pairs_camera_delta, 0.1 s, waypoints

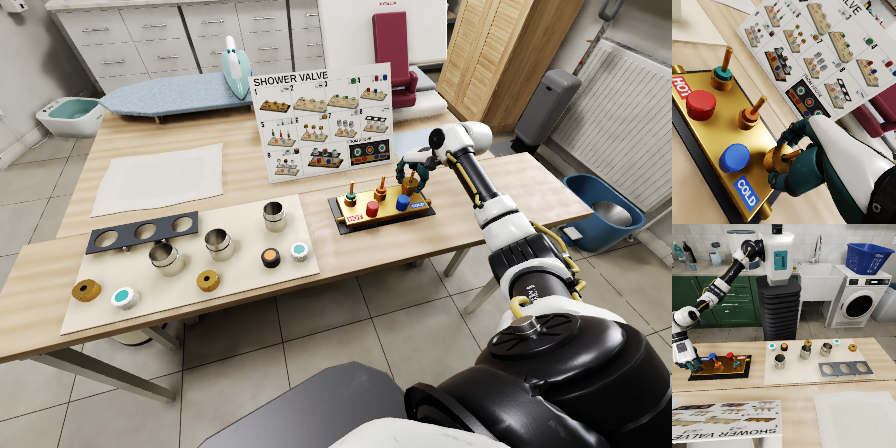R 214 -118 833, -1 63 78, -65 -59 47, 40, tips 16 18 125, 24 73 126, 6 74 126, -10 40 66, -21 39 60. Base. Camera 630, 2 -63 -78

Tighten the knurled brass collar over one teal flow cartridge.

position x=+0 y=+0 z=-1 rotation rx=+0.1 ry=-8.0 rz=-9.0 grip=-16 thumb thumb_x=+1 thumb_y=+25 thumb_z=-7 index index_x=-2 index_y=-10 index_z=-3 middle middle_x=+0 middle_y=-9 middle_z=-4 ring ring_x=+0 ring_y=+0 ring_z=-3 little little_x=+0 little_y=+0 little_z=-2 | base forward=+0 left=+0 turn_left=+0.0
